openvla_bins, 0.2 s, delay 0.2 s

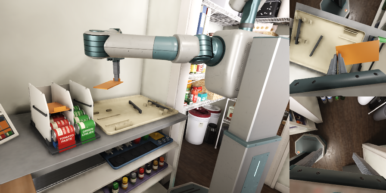R 799 29 1294, -10 95 29, 92 -3 40, 128. L -175 -110 1024, -1 95 32, -36 30 -88, 5. Base. Camera 467, 10 -95 -29

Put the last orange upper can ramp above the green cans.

128 128 128 128 128 128 255 122 119 100 131 179 141 0 128 128 128
